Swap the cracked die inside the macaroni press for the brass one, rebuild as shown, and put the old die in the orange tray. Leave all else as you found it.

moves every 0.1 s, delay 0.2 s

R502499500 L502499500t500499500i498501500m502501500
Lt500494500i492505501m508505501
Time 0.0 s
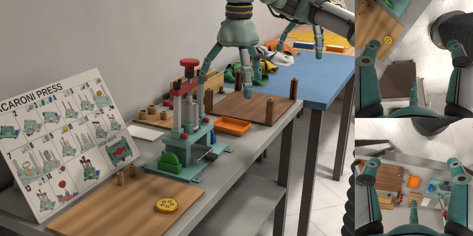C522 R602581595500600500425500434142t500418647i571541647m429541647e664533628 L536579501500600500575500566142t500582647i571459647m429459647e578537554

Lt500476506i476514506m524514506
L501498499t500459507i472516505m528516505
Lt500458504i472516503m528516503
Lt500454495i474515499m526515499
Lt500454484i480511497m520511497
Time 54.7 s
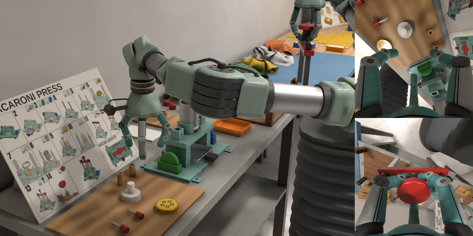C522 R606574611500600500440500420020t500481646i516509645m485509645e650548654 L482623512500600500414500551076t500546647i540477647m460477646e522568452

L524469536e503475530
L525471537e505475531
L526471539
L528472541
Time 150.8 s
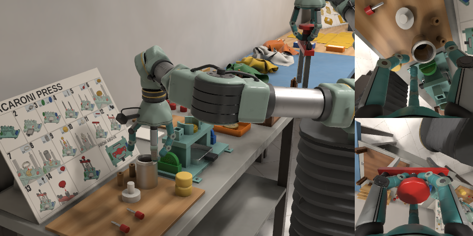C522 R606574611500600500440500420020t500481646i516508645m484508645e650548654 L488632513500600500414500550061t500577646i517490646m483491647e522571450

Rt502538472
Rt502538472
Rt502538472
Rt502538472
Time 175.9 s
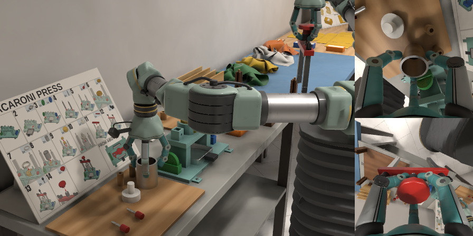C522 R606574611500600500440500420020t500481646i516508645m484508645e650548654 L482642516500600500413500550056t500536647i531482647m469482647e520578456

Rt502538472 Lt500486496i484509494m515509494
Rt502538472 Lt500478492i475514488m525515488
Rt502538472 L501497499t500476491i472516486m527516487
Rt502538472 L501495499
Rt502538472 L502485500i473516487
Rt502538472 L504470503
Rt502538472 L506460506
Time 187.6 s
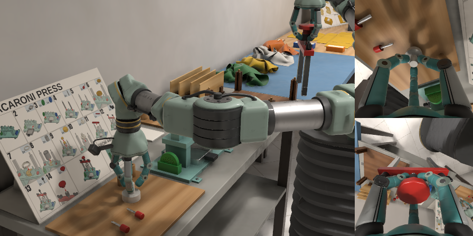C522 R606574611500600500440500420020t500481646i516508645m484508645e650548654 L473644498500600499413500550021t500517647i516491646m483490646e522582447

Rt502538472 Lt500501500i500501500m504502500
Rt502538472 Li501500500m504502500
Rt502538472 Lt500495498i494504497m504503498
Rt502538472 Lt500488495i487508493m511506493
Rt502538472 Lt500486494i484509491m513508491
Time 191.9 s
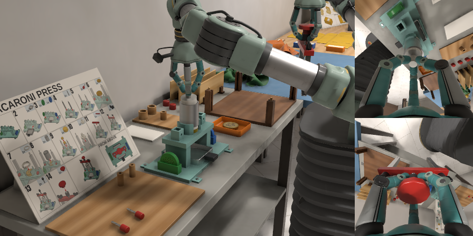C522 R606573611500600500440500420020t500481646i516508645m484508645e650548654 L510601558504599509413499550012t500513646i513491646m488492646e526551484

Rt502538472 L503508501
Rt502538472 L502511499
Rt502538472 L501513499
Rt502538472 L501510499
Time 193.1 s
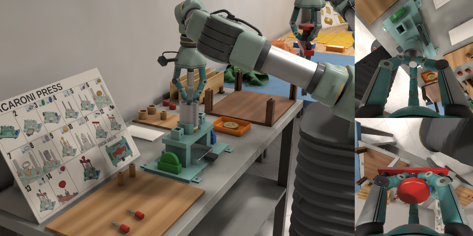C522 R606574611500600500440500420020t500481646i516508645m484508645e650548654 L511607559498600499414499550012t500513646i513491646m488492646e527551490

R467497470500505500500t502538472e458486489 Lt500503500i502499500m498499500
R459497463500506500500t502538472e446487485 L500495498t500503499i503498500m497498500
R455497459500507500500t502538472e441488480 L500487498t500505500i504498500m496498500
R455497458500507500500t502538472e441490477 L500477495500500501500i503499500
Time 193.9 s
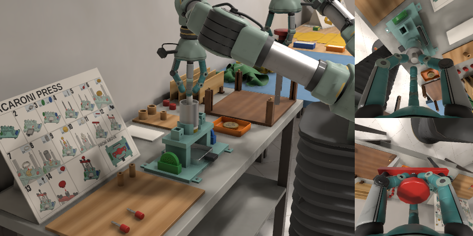C522 R580574589500600500430500429020t500481646i516508645m484508645e620540644 L510600557497600499414498551025t500520647i518489647m483490646e528547489

R454497458500506501500t502538472e455495463 L488504456505502507500
R454497459500507501500t502538472e458496461 L487511451506503507500
R455497459500507501500t502538472e461496458 L486517448506503508500
R455498459500507500500t502538472e464497456 L486521446506504508500
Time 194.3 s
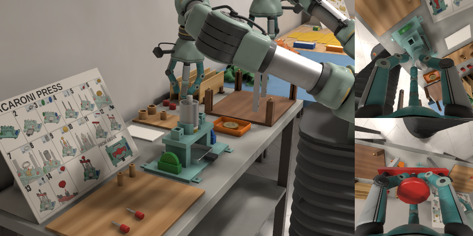C522 R563574574500600500424500435020t500481646i516508645m484508645e602538631 L506600544490599505416489553026t500521647i518489647m482490646e526547475

R455497460500506501500t502538472e467497454 L486523447506503508500
R455497462500506501500t502538472e470497452 L486525447506503508500
R454497464500506501500t502538472e473498450 L486526448506503508500
R453498473500506501500t502538472e477499452 L487527449506503508500
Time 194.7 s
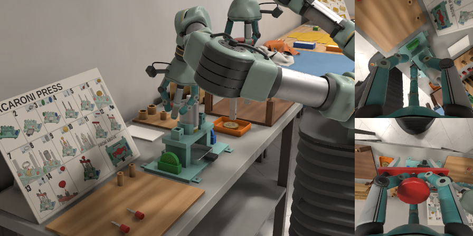C522 R546575559500600500419500442020t500481646i516508645m484508645e588536615 L500608525480597514420476555026t500521647i518489647m482490646e525556451

R453498486500505501500t502538472e481501456 L487527450506503508500
R455498501t502538473e486502464 L487528451506503508500
R458497513t502538473e489503469 L487529452506503508500
R462497520t502538472e490504471 L487530452506503508500
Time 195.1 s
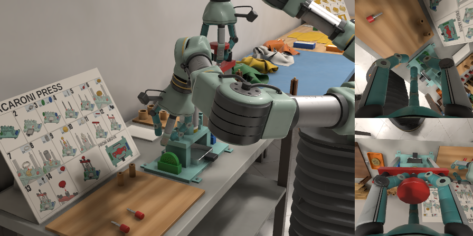C522 R528576550500600500415500447020t500481646i516508645m484508645e579536597 L494618506472593523425464555026t500521647i518489647m482490646e529570429

R466497522t502538472e490507470 L487531452505503508500
R475501518500500501500t502538472e491508476 L487532452505503508500
R486505511t502538473e493509486 L487531452505503508500
R496507505t502538473e495507495 L489530457505503507500
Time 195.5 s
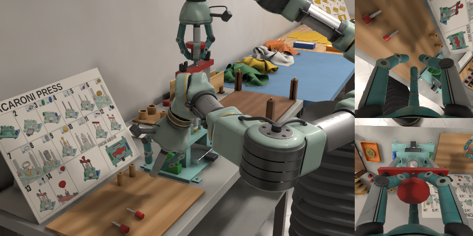C522 R513576556500600500415500448020t500481646i515508645m484508645e575538587 L488630489464588530431453555026t500521647i518489647m482490646e540581410

Rt502538473e497505498 L492527465505503506500
Rt502538472 L495519477503502505500
Rt502538472 L498509488
Rt502538472 L500502497
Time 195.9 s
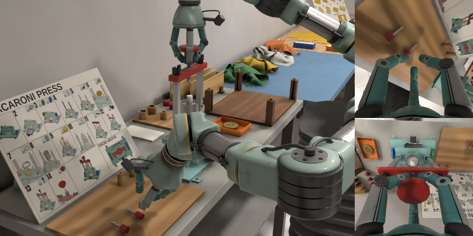C522 R510579558499600500415499448020t500481646i515508645m484508645e573540585 L484641474458583537438444554026t500521647i518489647m482490646e553586399

Rt502538473 L501499500
Rt502538473
Rt502538472
R503496500t502538472
Rt502538472
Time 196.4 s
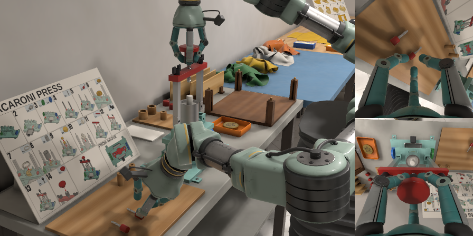C522 R510579558499600500415499448020t500481646i515508645m484508645e573540585 L483643472457582538439443554026t500521647i518489647m482490646e555586397

Rt502538473 L503498502
Rt502538473 L503497503
Rt502538472
Rt502538472
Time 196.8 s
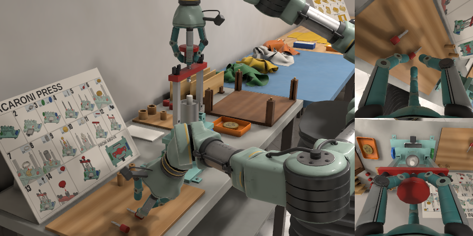C522 R510579558499600500415499448020t500481646i515508645m484508645e573540585 L483643473457582538439443554026t500521647i518489647m482490646e555586397

Rt502538472
Rt502538472
Rt502538472 Lt500498500
Rt502538472 Lt500491499
Rt502538472 Lt500484492
Rt502538472 Lt500483491
Rt502538472 Lt500484489
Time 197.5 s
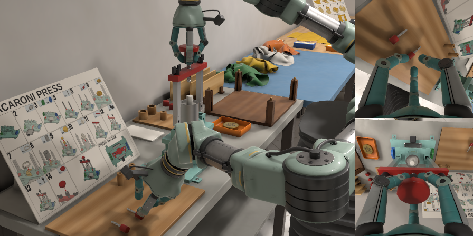C522 R510579558499600500415499448020t500481646i515508645m484508645e573540585 L483642473457582538439443554024t500518646i518489647m482490646e555586397

Rt502538472 Lt500485488
Rt502538472i462471460 Lt500486487
Rt502538472 Lt500488488
Rt502538472 Lt500490491
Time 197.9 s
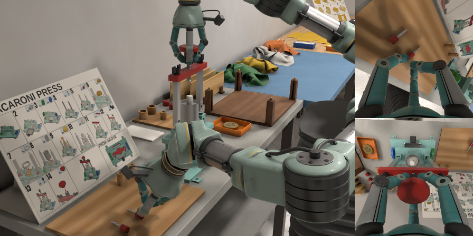C522 R510579558499600500415499448020t500481646i515508645m484508645e573540585 L483642473457582538439443554014t500497634i518489647m482490646e555586397

Rt502538472 Lt500491489
Rt502538472 Lt500491488
Rt502538472 Lt500491489
Rt502538472 Lt500494492
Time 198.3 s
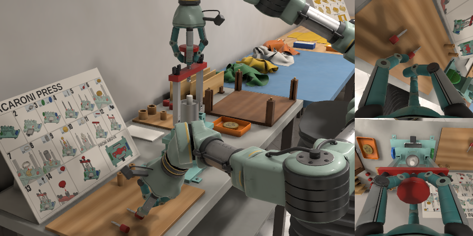C522 R510579558499600500415499448020t500481646i516508645m484508645e573540585 L483642473457582538439443554023t500483620i518489647m482490646e555586397

Rt502538472 Lt500497495
Rt502538473 Lt500499497
R503498501t502538473 L499502503501500501500t500500497
R504499501t502538472 L495508506502500502500t500500497
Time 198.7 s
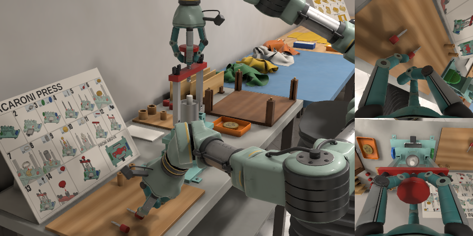C522 R510579558499600500415499448020t500481646i516508645m484508645e573540585 L483642473457582538439443554029t500474608i518489647m482490646e555586397

R504500502500501500500t502538472 L492513509503500503500t500500497
R504500502t502538472 L492514508502500503500t500499497
R503501502t502538472 L495513507t500499497
R503503501t502538472 L497511504t500499497
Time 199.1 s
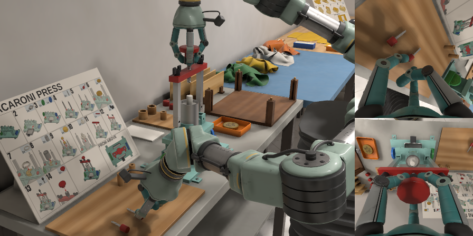C522 R510580558499600500415499448020t500481646i516508645m484508645e573540586 L481645475456580540440440553029t500474604i518489647m482490646e553588398

R503504501t502538473i461472460 L499507503t500500497
R503505501t502538473 Lt500500497
R503506501t502538472 Lt500500499
R503510500t502538472
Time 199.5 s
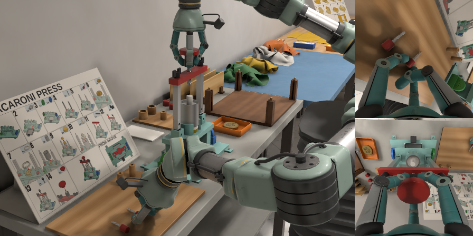C522 R510582558499600500414500449020t500481646i516508645m484508645e573541588 L479650476454579540440439553030t500473600i518489647m482490646e552590400

R503512500t502538472 Lt500500501
R503513500t502538472 Lt500499502
R503509500t502538472
Rt502538472 Lt500499502
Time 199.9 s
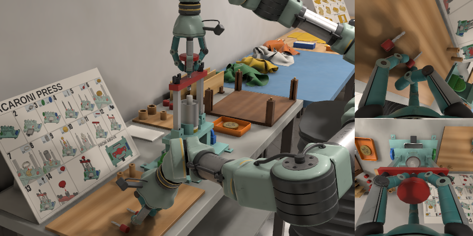C522 R510586558499600500414500449020t500481646i516508646m484508645e572544590 L479650477454579540441439552030t500473599i518489647m482490646e551590400

Rt502538472
R503497500t502538472 Lt500500501
Rt502538472
Rt502538472
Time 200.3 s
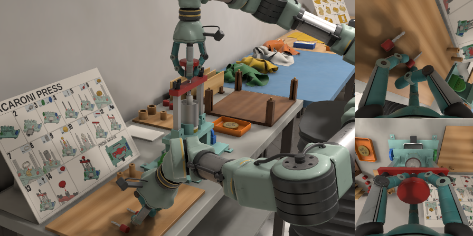C522 R510589558499600500414499449020t500481646i516508645m484508645e571546592 L479650477454579540441439552031t500471602i518489647m482490646e551590400

Rt502538472
Rt502538472 Li496503501m505502501
Rt502538472
Rt502538472 Li496503501
Rt502538473 Li496502500m504503500
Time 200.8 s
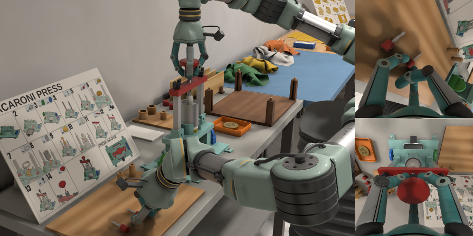C522 R510589558499600500414500449020t500481646i516508645m484508645e571546592 L479650477454579540441439552029t500472602i517490647m483491647e551590400

Rt502538473 Li495502500m504503500
Rt502538472
Rt502538472 Li495501500m505501500
Rt502538472 Li493501499m506500500
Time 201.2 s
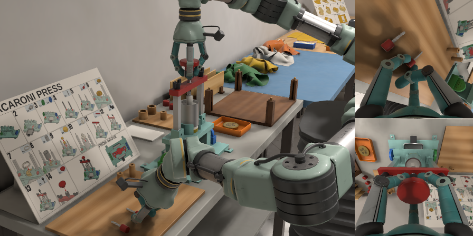C522 R510589558499600500414500449020t500481646i516508645m484508645e571546592 L479650477454579540441439552024t500472602i514493649m486493648e551590400

Rt502538473 Lm507499500
Rt502538473 Lm509500498
Rt502538472
Rt502538472
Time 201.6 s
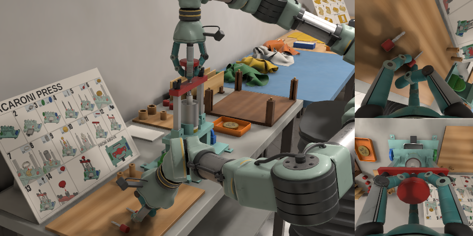C522 R510589558499600500414499449020t500481646i516508645m484508645e571546592 L479650476454579540441439552023t500472602i513493650m486493650e551590400

Rt502538472
Rt502538473
R502499501t501529483i469478474m528481478 L501497501
Rt500509496i490492495m509493495 L501487501
Rt500499500i501500500m499500500 L502476502
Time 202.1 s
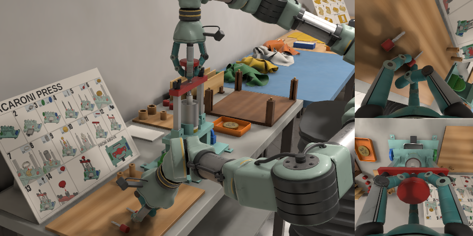C522 R510589558499600500414499449020t500481646i516508645m484508645e571546592 L479650476454579540441439552023t500472602i513493650m486493650e551590400

R502499500t500498500i502501500m498501500 L505466505
Rt500498500i503501500m498501500 L511464512500499500500
Rt500497500i504502500m497502500 L520467524500498500500
Rt500487500i512507500m488508500 L529474536499498499500
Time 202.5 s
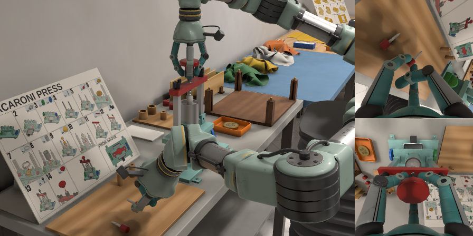C522 R510589558499600500414499449026t500478646i518510646m482510646e571546592 L480642477454579540441439552024t500472602i514493650m487492650e552588399

Rt500478500i518511501m482511501 L535479544499498498500e479492518
Rt500479500i519512500m481512500 L538481547499497498500e475491523
Rt500488500i513508500m487508500 L539482547499497499500e472493530
L539483547499497499500e469493534
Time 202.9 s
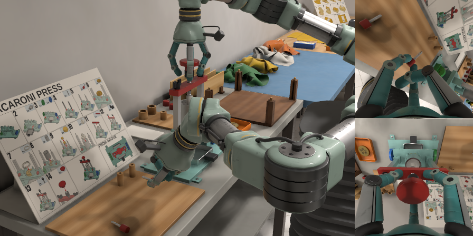C522 R510589558499600500414500449057t500461647i531517647m469517647e571546591 L490633490454580538438440551024t500472602i514493650m487492650e548586403

Rt500499500 L538484548499497498500
L537486549499497498500
L537490551499497499500
R502496501 L536493552500497500500
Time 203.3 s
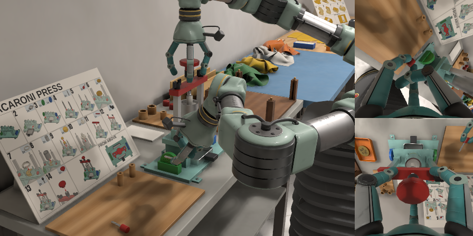C522 R510589558499600500414500449076t500454647i540523646m460523646e571546591 L504627507454581536435442549024t500472602i514493650m487492650e537582414

R503485501500500502500 L535496554500497500500
R503473501499500504500 L533497554500497500500
R503463500499501505500 L533499554500497500500
R505462502499500505500 L533500554500497500500
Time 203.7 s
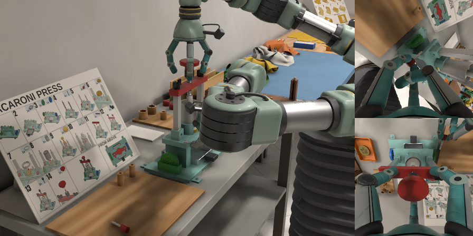C522 R510587558498600500414499449077t500453647i540523646m460523646e572545591 L516626526453582533434442547024t500472602i514493650m487492650e525577436

R510468506499497505500 L533500554501496500500
R516477515499493505500 L532500554501496500500
R525487526499487505500 L529500553501497501500
R532493534499482505500 L525500550501497501500
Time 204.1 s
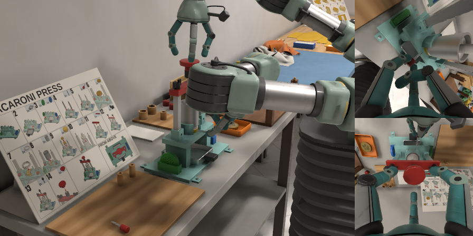C522 R512574560492600499415493447077t500453647i540523646m460523646e575538591 L527626545451581532432442544024t500472602i514493650m487492650e520570465

R536497538498479505500 L515501540501497502500e508500548
R538498538498479504500 L506501529501497502500
R537499537499479504500 L500501516
R535500535499479504500 L499500507
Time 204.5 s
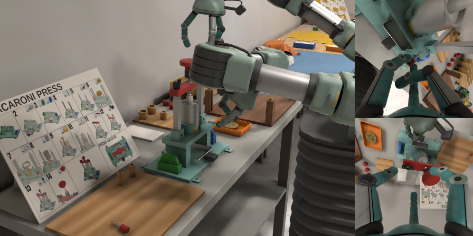C522 R522572572486599495430486430077t500453647i540523646m460523646e584537609 L535627563449580530431440541024t500472602i514493650m487492650e523565489

R533503532499479504500
R530506530498479504500
R527510527498479505500 L501499500
R525514525498479505500
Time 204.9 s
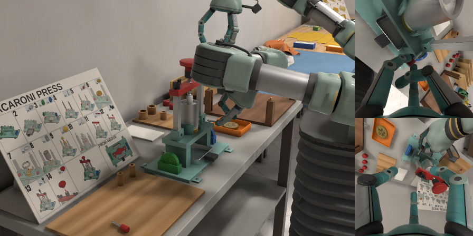C522 R535573585482598489452482414077t500453647i540523646m460523646e596540628 L534627566448580530431440540024t500472602i514493650m487492650e524566494

R522518522498479506500
R519521519498480506500
R517523516498480507500
R515525514498480507500
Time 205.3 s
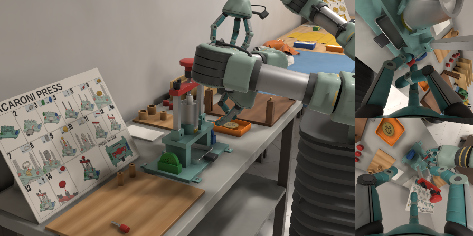C522 R543579594479596481478477405077t500453647i540523646m460523646e607547641 L535627566448580530431440540024t500472602i514493650m487492650e523567494

R514526513498479507500
R514526513498480506500
R514526513498480506500
R514525513498480507500
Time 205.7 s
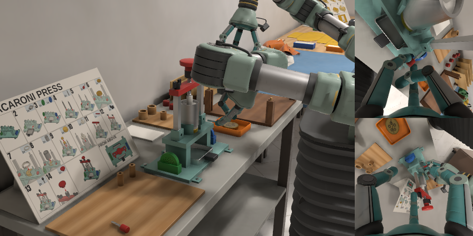C522 R549588599477593473505473404077t500453647i540523646m460523646e616558650 L535627566448580530431440540024t500472602i514493650m487492650e523567494

R513524512498481506500
R511520510498484505500
R507513506498489503500
R504506503
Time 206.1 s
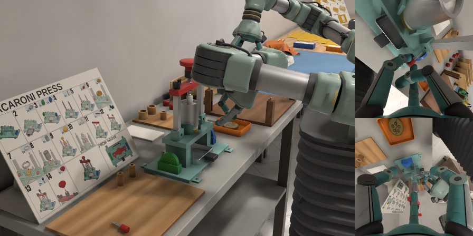C522 R553598604477591465531472409077t500453647i540523646m460523646e625567655 L535627566448580530431440540024t500472602i514493650m487492650e523567494

R502501500500498501500
hold
hold
hold
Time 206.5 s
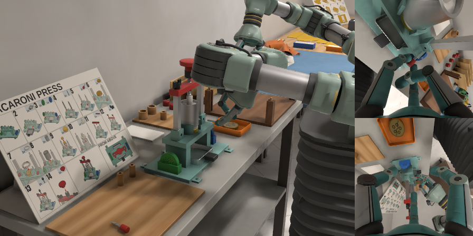C522 R555601606478590462538472412077t500453647i540523646m460523646e628570657 L534627566448580530431440540024t500472602i514493650m487492650e523567494

hold
hold
L500499497
L499499497
hold
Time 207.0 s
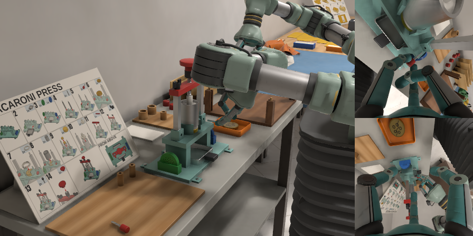C522 R555601606478590462538472412077t500453647i540523646m460523646e628570657 L535627566448580530431440540024t500472602i514493650m487492650e523567494

L500499498
hold
hold
hold
